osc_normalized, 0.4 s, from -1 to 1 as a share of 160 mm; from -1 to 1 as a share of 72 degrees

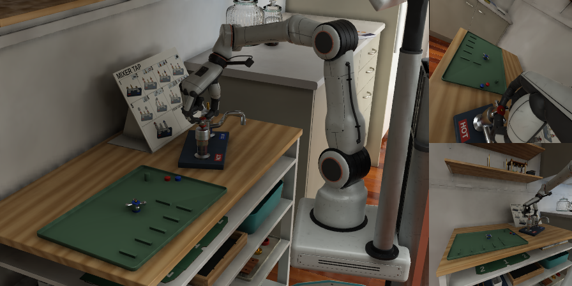R 522 -161 144, 0 0 -100, 65 76 0, 8, tips 25 44 155, 26 85 157, 9 61 96, -14 58 85, -30 57 77. Base. Camera 106 1601 857, 19 -90 -40, -98 -21 1

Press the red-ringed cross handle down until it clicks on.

[0.001, -0.002, 0.030, 0.000, 0.000, 0.000, 0.82, -0.006, -0.043, 0.011, -0.007, 0.042, 0.010, 0.000, -0.008, 0.008, 0.002, -0.001, 0.007, -0.005, 0.001, 0.006, 0.000, 0.000, 0.000]
